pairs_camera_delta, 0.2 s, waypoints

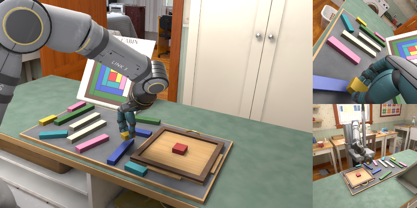R -84 81 795, -2 93 37, -60 -31 74, 20, tips 13 21 105, 18 52 106, 3 54 105. Base. Camera 466, 4 -92 -39

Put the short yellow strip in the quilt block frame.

position x=+56 y=-1 z=+9 rotation rx=-3.8 ry=+19.4 rz=+6.4 grip=-15 thumb thumb_x=+1 thumb_y=+6 thumb_z=-1 index index_x=-1 index_y=-6 index_z=-2 middle middle_x=+0 middle_y=-2 middle_z=+0 | base forward=+0 left=+0 turn_left=+0.0
